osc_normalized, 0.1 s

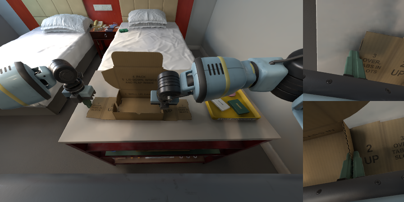R 509 -51 855, 34 1 -94, -2 -100 -2, 2. L 515 321 838, -1 1 -100, 0 -100 -1, 0. Base. Head 0 52. Camera 200 0 1273, 62 0 -78, 0 -100 0

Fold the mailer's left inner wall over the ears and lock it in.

[0.000, 0.000, 0.000, 0.000, 0.000, 0.000, 1.00, 0.000, -0.028, 0.077, 0.000, 0.000, 0.000, 1.00, 0.000, 0.000, 0.000, 0.000, 0.000]
